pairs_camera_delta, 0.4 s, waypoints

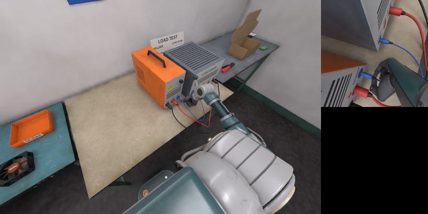R 154 -34 785, -76 35 55, 59 1 80, 0, tips 18 37 106, 19 55 108, 6 44 67, -10 42 60, -21 40 54. Base. Head -32 55. Camera 677, 0 -58 -82

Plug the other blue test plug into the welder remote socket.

position x=-1 y=+0 z=+0 rotation rx=+0.1 ry=+0.0 rz=+0.0 grip=+6 thumb thumb_x=+0 thumb_y=-5 thumb_z=+1 index index_x=-1 index_y=+7 index_z=-1 middle middle_x=+0 middle_y=-1 middle_z=+8 ring ring_x=+0 ring_y=+0 ring_z=+3 little little_x=+0 little_y=+0 little_z=+3 | base forward=+0 left=+0 turn_left=+0.0
